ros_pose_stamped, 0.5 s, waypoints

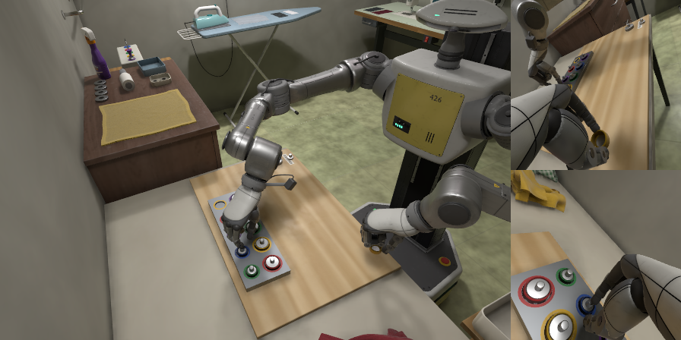R 784 2 63, 2 0 -100, 97 26 2, 9, tips 16 33 134, 17 67 135, 7 47 77, -11 43 71. L 535 217 79, 1 0 -100, -50 86 -1, 13, tips 15 -30 134, 16 -71 135, 7 -47 71, -11 -45 63. Base. Camera 1003 483 713, -38 -68 -62, -84 53 -7
right_pose: {position: {x: 0.7840, y: 0.0025, z: 0.0631}, orientation: {x: 0.609, y: 0.793, z: 0.007, w: 0.005}}
right_gripper: {position: 0.0086}
right_thumb: {thumb_x: 0.0156, thumb_y: 0.0326, thumb_z: 0.1342}
right_index: {index_x: 0.0167, index_y: 0.0673, index_z: 0.1349}
right_middle: {middle_x: 0.0071, middle_y: 0.0473, middle_z: 0.0771}
right_ring: {ring_x: -0.0108, ring_y: 0.0430, ring_z: 0.0710}
left_pose: {position: {x: 0.5346, y: 0.2169, z: 0.0787}, orientation: {x: -0.260, y: 0.966, z: -0.002, w: 0.004}}
left_gripper: {position: 0.0126}
left_thumb: {thumb_x: 0.0152, thumb_y: -0.0302, thumb_z: 0.1340}
left_index: {index_x: 0.0162, index_y: -0.0710, index_z: 0.1353}
left_middle: {middle_x: 0.0072, middle_y: -0.0470, middle_z: 0.0713}
left_ring: {ring_x: -0.0107, ring_y: -0.0446, ring_z: 0.0633}
base: {forward: 0.0000, left: 0.0000, turn_left: 0.000}

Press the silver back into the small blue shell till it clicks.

right_pose: {position: {x: 0.7796, y: 0.0002, z: 0.0684}, orientation: {x: 0.605, y: 0.796, z: -0.002, w: 0.002}}
right_gripper: {position: 0.0113}
right_thumb: {thumb_x: 0.0156, thumb_y: 0.0306, thumb_z: 0.1342}
right_index: {index_x: 0.0160, index_y: 0.0719, index_z: 0.1354}
right_middle: {middle_x: 0.0071, middle_y: 0.0472, middle_z: 0.0797}
right_ring: {ring_x: -0.0108, ring_y: 0.0430, ring_z: 0.0711}
left_pose: {position: {x: 0.5806, y: 0.1409, z: 0.0789}, orientation: {x: -0.292, y: 0.956, z: 0.002, w: -0.001}}
left_gripper: {position: 0.0000}
left_thumb: {thumb_x: 0.0153, thumb_y: -0.0403, thumb_z: 0.1319}
left_index: {index_x: 0.0184, index_y: -0.0604, index_z: 0.1321}
left_middle: {middle_x: 0.0072, middle_y: -0.0480, middle_z: 0.0683}
left_ring: {ring_x: -0.0107, ring_y: -0.0471, ring_z: 0.0602}
base: {forward: 0.0000, left: -0.0001, turn_left: 0.000}
